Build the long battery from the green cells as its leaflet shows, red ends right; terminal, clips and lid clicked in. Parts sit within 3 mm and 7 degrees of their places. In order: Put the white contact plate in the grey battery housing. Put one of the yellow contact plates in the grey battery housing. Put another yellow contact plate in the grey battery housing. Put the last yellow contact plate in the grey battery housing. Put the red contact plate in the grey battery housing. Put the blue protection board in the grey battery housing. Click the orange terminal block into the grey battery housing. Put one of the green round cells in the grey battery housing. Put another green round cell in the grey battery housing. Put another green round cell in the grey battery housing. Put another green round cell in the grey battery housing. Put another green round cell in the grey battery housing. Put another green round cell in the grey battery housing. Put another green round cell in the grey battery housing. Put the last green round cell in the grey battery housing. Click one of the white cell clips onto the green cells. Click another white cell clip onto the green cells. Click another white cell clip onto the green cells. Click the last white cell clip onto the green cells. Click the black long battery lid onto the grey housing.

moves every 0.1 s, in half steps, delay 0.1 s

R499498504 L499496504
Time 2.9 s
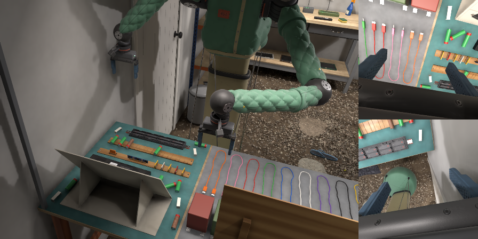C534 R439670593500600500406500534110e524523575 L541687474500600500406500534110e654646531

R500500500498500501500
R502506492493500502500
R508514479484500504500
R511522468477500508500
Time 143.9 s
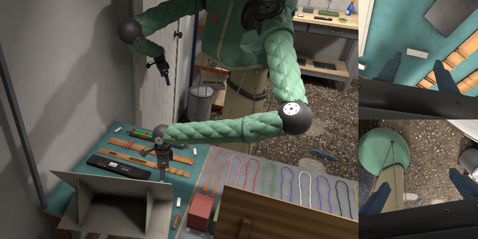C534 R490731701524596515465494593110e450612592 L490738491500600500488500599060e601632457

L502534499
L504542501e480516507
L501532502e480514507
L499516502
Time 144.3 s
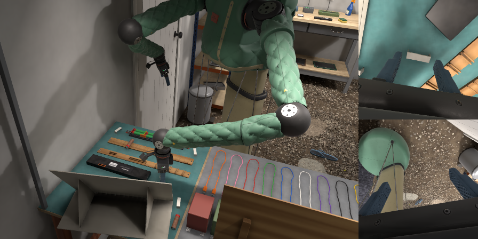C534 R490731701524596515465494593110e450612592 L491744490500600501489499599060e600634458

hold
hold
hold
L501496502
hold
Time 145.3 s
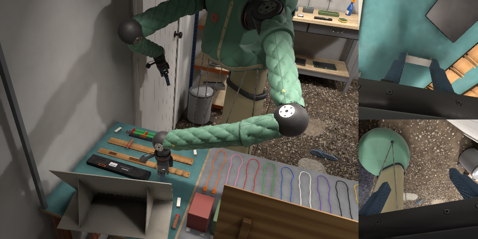C534 R490731701524596515465494593110e450612592 L491747490500600500489500599045e599635458

L499496502500500500490
L499496502499500502490
hold
hold
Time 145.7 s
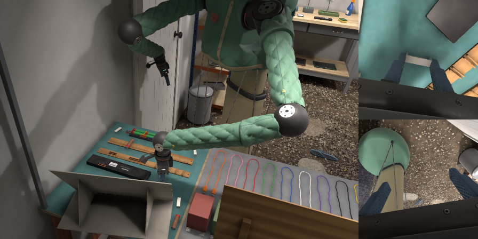C534 R490731701524596515465494593110e450612592 L491747490500600500489500599045e599635458

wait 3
L501482502
L502464507
L506448524500504500500
L513446551501508498500
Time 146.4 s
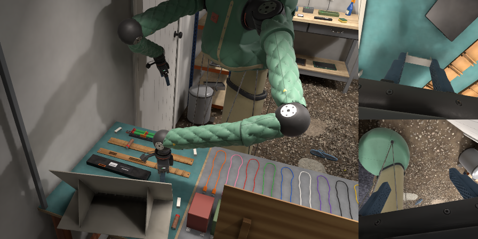C534 R490731701524596515465494593110e450612592 L491744490499600500489500599045e600633458

L523460585501516498500
L531478611500522500500e482508504
L533494625500524500500
L532498628500524500500
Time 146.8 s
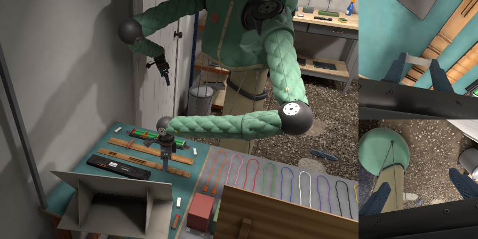C534 R490731702524596515465494593110e450612593 L496736509499600500502500600045e600633457

L533502627500524500500
L535502627500524500500
L535504627500524500500e454534519
L534504623500524500500
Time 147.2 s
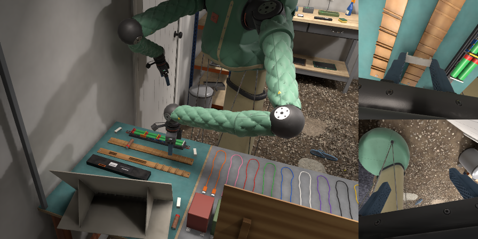C534 R490731701524596515465494593110e450611592 L501736531499600500517500599045e596638460

L528502607500520500500
L523504585501516498500
L516506558501512498500
L511506536
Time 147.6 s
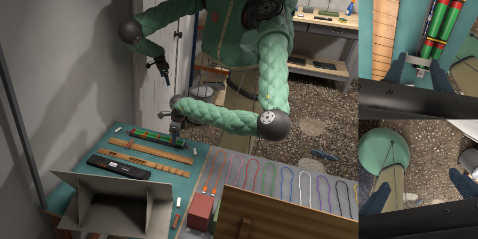C534 R490731701524596515465494593110e450611592 L507738552499600500531500595045e588645464

L506502518500502500500
hold
hold
hold
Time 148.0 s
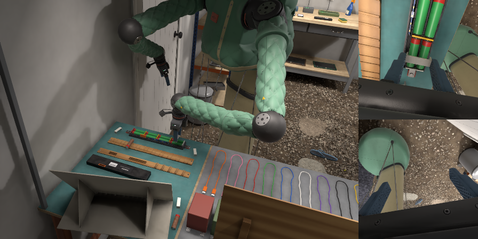C534 R490731701524596515465494593110e450611592 L508739557500600500534500594045e586648465

L501510502
L501522502
L503526503
L501522502
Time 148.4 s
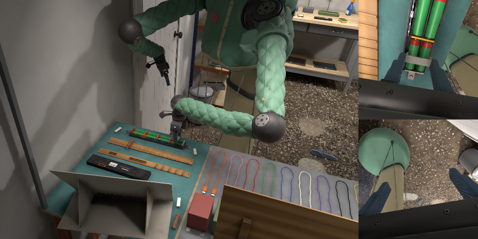C534 R490731701524596515465494593110e450611592 L508742557500600500534500594045e586649466

hold
L501504502
hold
hold
L501506502
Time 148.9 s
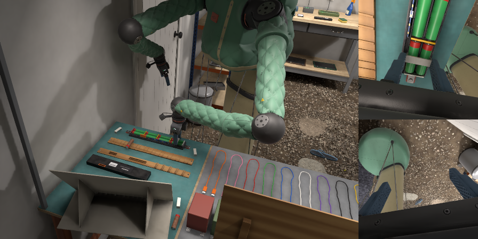C534 R490731701524596515465494593110e450611592 L509744557500600500534500594045e586650466

L501514502e494502500
L501518502e493504502
L501522502e495506503
hold
hold
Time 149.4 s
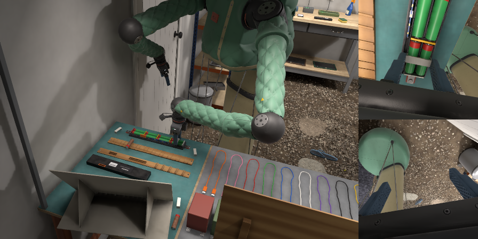C534 R490731702524596515465494593110e450611592 L509745557500600500534500594045e585650466

L502510501
L502500501
L501494502
L501488502
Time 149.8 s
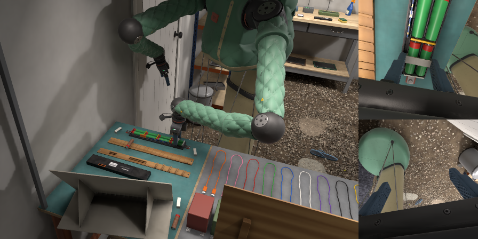C534 R490731701524596515465495593110e450611592 L509745557500600500534500594045e586650466

hold
hold
hold
hold
L501492502
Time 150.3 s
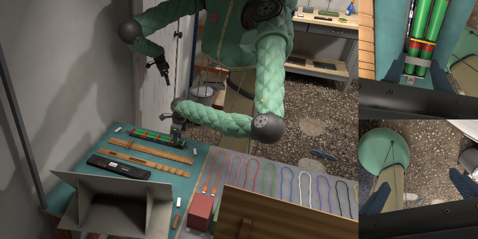C534 R490730701524596515465494593110e450611592 L509745557500600500533500594045e586650466

L501496502500500500515
hold
L501498502
hold
hold
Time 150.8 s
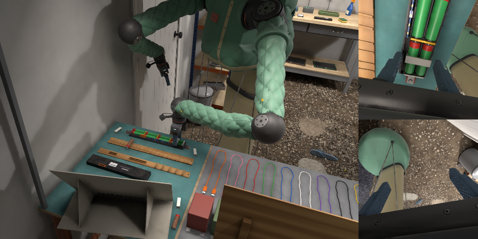C534 R490731701524596515465494593110e450611592 L509745557499600500533500594060e586650466

hold
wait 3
L502498501
hold
L501498502
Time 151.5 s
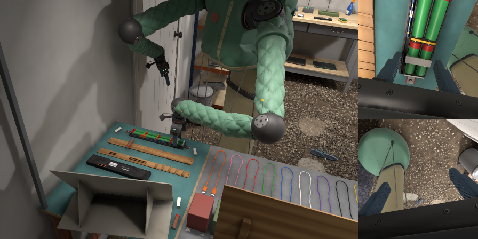C534 R490731701524596515465494593110e450611592 L509745557500600500533500594060e586650466

hold
hold
L501482502
L501466502
L501456498501498502500
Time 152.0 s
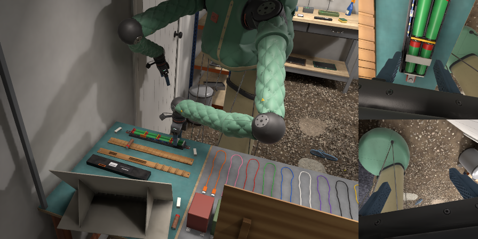C534 R490731701524596515465494593110e450611592 L509743557500600500533500594060e586650466

L501456488503498505470
L503460466508494510500
L504464439514490518500e585446467
L506470413522486528500e625432465
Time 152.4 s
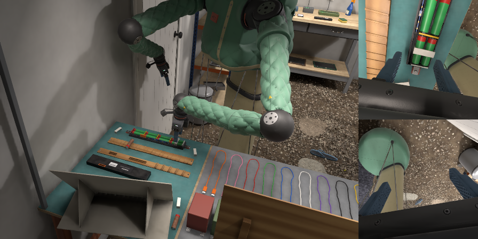C534 R490731701524596515465495593110e450611592 L509735552495600504531498595050e592645463

L505472394526482534500
L508474384530480537500
L506472382530480537500
L507472380529480539500
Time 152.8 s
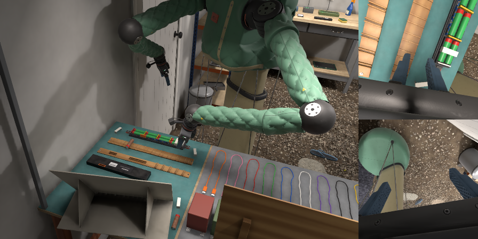C534 R490730701524596515465494593110e450611592 L510730530470593520520486597030e620630457

L505472388528482536500
L505476402523484531500
L503480426519488524500
L504484437515488521500
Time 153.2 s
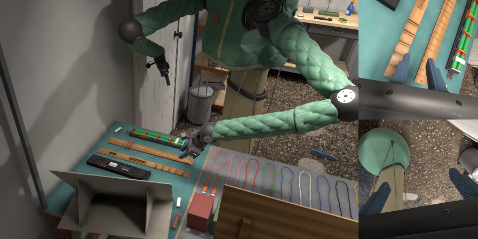C534 R490731702524596515465494593110e450611593 L511725508447579531514472595030e642617458

L503484441515490521500
L505484450512490518500
L503486455510492515500e524510510
L504486462509492513500e527524515
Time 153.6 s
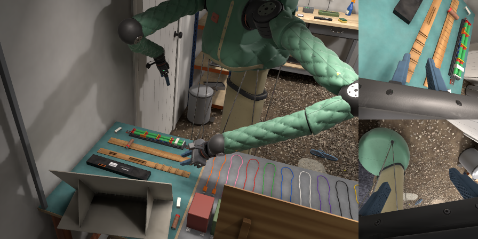C534 R490731701524596515465494593110e450611593 L512722496435569534511465593030e649612459

L503486464509494513500e527526515
L502486461511494513500e520520511
L501486455511492513500
L500484444510492515500
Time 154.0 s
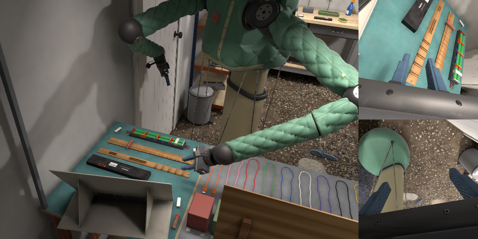C534 R490731701524596515465495593110e450611593 L513720487428560535510459590030e655614462

L500482438512492518500
L498484429512492518500
L493484417510492515500e505544514
L487486408509494513500e500560516
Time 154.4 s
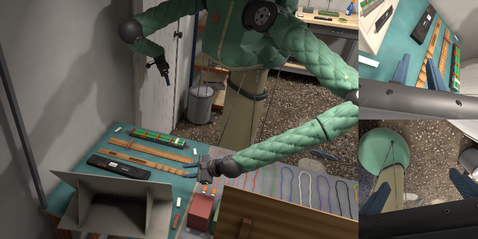C534 R490731701524596515465494593110e450611593 L512718473420549536510453587030e660618465

L484490405506496508500e493570519
L480494412e485574519
L479496416e477574517
L481498429500498500500e474570514
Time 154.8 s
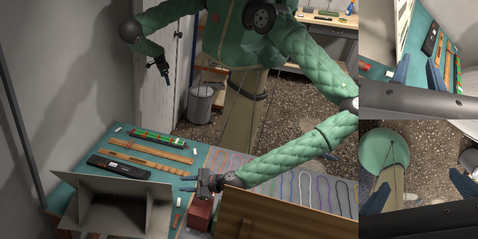C534 R490731701524596515465494593110e450611593 L509716453417543536511450586030e660629468

L488496451e477552510
L492496469e480538507
L497496487e484524504
Le487518503
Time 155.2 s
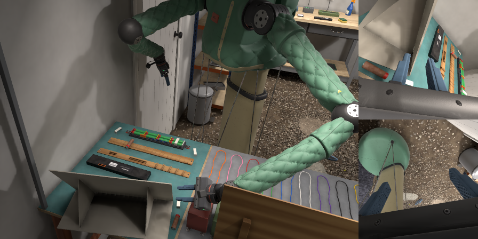C534 R490731701524596515465494593110e450611593 L506717443417543535510449586030e657638470

hold
hold
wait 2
L499494502
hold
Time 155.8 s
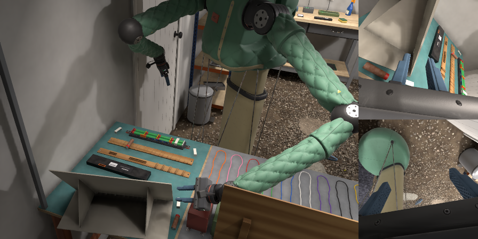C534 R490731701524596515465494593110e450611593 L506717443417543535510450586030e657638470

hold
hold
L486496505
L472496505
L457496507
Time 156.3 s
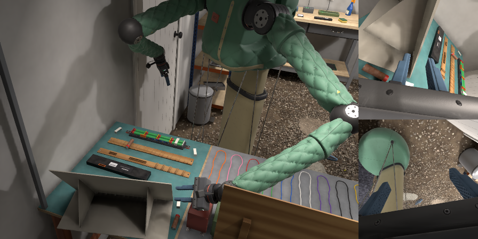C534 R490731702524596515465494593110e450611593 L504716443417543535510450586030e656639470

L452496508
L456498509498500501500
L469496506
L484494504
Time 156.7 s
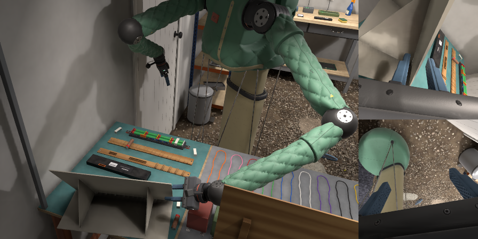C534 R490731701524596515465494593110e450611593 L495717444417543535510450586030e650644470

hold
hold
L501496502500500500470
hold
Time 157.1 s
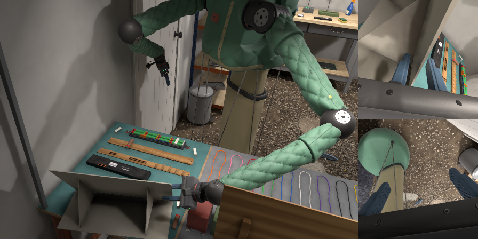C534 R490731701524596515465494593110e450612593 L494716444417543535510450586030e649645470

hold
hold
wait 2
L498496506500504500500
L493496511500506500500
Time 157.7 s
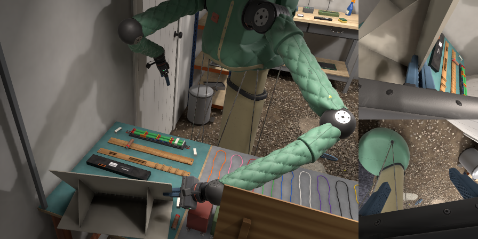C534 R490731701524596515465494593110e450611593 L494716444417543535510450586002e648645470

L490498514500510500500
L488496513500512500500
L488498513500512500500
L488498515500510500500
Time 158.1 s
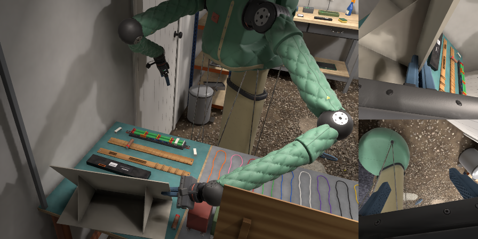C534 R490731701524596515465494593110e450611593 L492716445419543540515450585002e646646470

L490498516500510500500
L490496516500512500500
L488498513500512500500
L486498513499510502500e466516497
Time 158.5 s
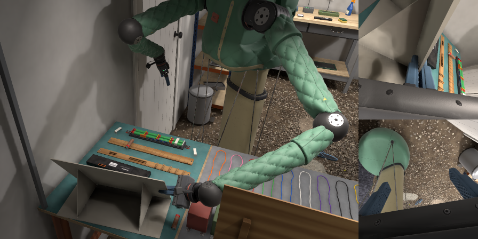C534 R490731701524596515465494593110e450611593 L490716448422543545521450584002e642648469

L490498514499510502500e468514498
L493498513499508502500e471516501
Le476520504
L498498506500502500500
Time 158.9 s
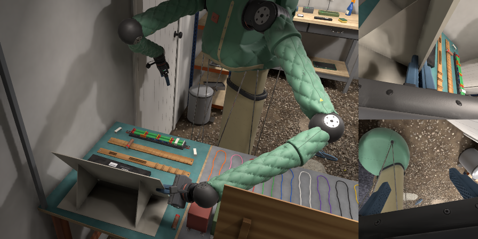C534 R490731701524596515465494593110e450611593 L487716449425543550526450583002e639648469

hold
hold
L501496504500502500527
hold
hold
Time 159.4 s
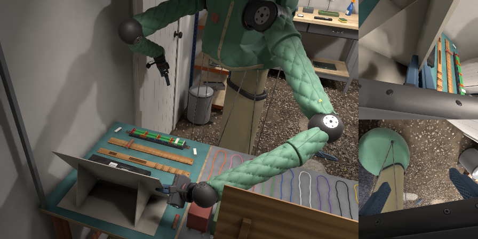C534 R490731701524596515465494593110e450612593 L487716450426544551527450582002e638649469

L501496502499500502500
hold
L501496502
hold
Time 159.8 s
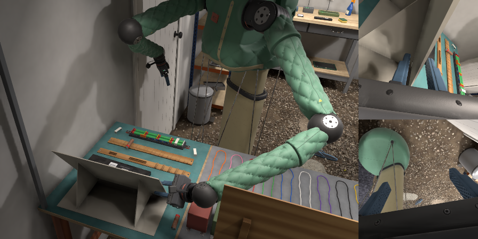C534 R490731701524596515465494593110e450612593 L487716450425543551527450582029e638649469

hold
L515496498
L533496492
L549496486
L555494488
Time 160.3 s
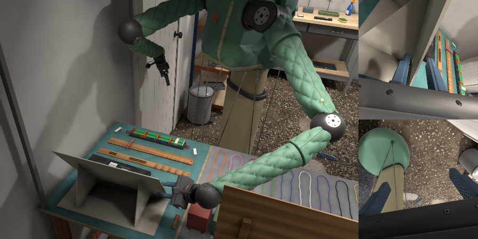C534 R490731701524596515465494593110e450612593 L491716448425543551527450582029e641648469

L551498503
L541496523
L536496559e529482501
L537498586499500498530
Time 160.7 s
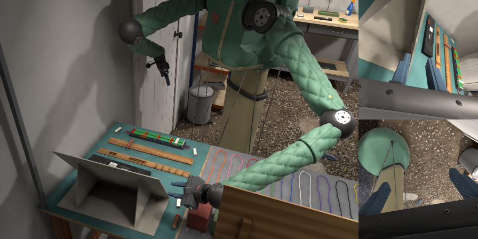C534 R490731701524596515465494593110e450612593 L500716450425543551527450582029e648644470

L534502592494502492500
L528506576489502487500
L520512549481502476500
L515522529474504466500
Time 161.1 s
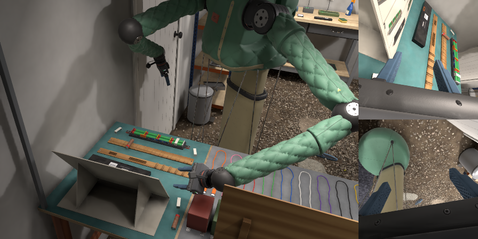C534 R490731702524596515465494593110e450612593 L507718467429551548524453585059e656635469

L511522513469504461500
L512522509467504458500
L513520507467504458500
L513520507467504458500
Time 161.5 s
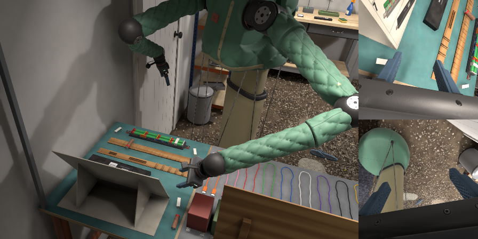C534 R490731701524596515465494593110e450611593 L509723469448577536515467593059e653627464

L514520508467504460500
L515520506467504460500
L513520505466504458500
L512518503469502461500
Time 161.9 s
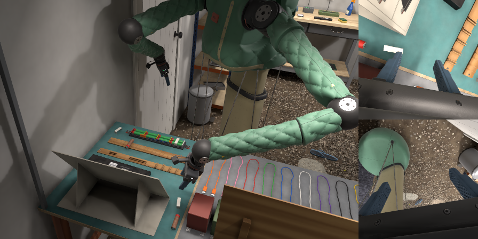C534 R490731701524596515465494593110e450611593 L512728470473595518511485598059e646628462

L504518491473502468500
L500524477481502476500
L491530463489502487500
L487532453e459524500
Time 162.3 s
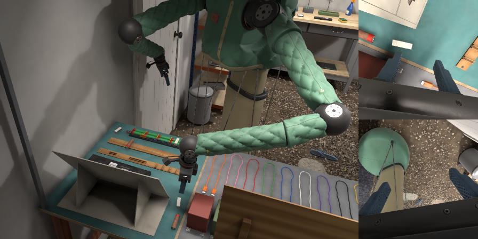C534 R490731701524596515465494593110e450611593 L512733467493600502511499599059e636634462

L486526459499500498500
L491514473
L497504489
hold
